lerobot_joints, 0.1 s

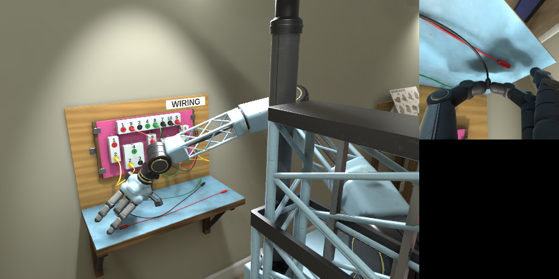R joints -65 65 70 99 -88 37 -45, -278 765 785, -38 42 -82, -81 -58 8, 5, tips 0 -17 158, 30 94 177, 0 11 160, -30 95 177. Torso joints 335. Base. Camera -481 -197 1342, 49 82 -29, 85 -52 -1
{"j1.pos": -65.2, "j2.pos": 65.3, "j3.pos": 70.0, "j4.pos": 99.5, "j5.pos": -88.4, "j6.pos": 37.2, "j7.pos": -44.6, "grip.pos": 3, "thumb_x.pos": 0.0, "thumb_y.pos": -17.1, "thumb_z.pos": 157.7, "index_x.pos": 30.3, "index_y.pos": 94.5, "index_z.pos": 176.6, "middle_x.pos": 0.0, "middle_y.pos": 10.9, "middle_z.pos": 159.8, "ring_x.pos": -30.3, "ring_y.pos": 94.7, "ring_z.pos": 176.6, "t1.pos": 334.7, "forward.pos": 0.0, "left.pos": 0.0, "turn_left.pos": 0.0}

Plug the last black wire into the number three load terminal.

{"j1.pos": -64.0, "j2.pos": 65.0, "j3.pos": 69.6, "j4.pos": 99.7, "j5.pos": -88.3, "j6.pos": 36.9, "j7.pos": -44.4, "grip.pos": 0, "thumb_x.pos": 0.0, "thumb_y.pos": -11.1, "thumb_z.pos": 153.7, "index_x.pos": 30.3, "index_y.pos": 94.4, "index_z.pos": 176.7, "middle_x.pos": 0.0, "middle_y.pos": 0.9, "middle_z.pos": 153.8, "ring_x.pos": -30.3, "ring_y.pos": 94.5, "ring_z.pos": 176.7, "t1.pos": 334.7, "forward.pos": -0.5, "left.pos": 0.0, "turn_left.pos": 0.0}
